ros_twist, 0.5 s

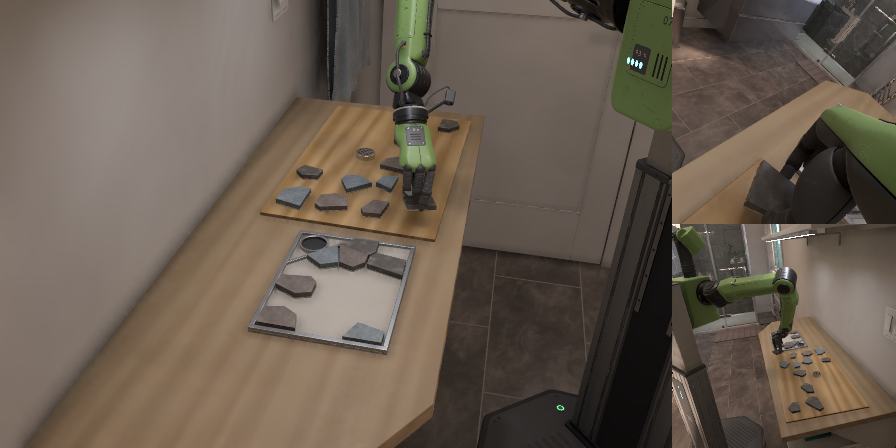R 326 -273 61, 1 2 -100, 37 93 2, 21, tips 15 22 124, 15 71 125, 6 45 63, -10 43 56. Base. Camera 986 709 732, -38 -76 -53, -90 44 1

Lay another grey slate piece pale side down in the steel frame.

twist: {linear: {x: -0.001, y: 0.000, z: 0.001}, angular: {x: 0.00, y: 0.00, z: 0.00}}
gripper: {position: 0.006}
thumb: {thumb_x: 0.000, thumb_y: 0.000, thumb_z: 0.000}
index: {index_x: 0.000, index_y: 0.000, index_z: 0.000}
middle: {middle_x: 0.000, middle_y: 0.000, middle_z: 0.000}
ring: {ring_x: 0.000, ring_y: 0.000, ring_z: 0.000}
cmd_vel: {linear: {x: 0.000, y: 0.000}, angular: {z: 0.036}}
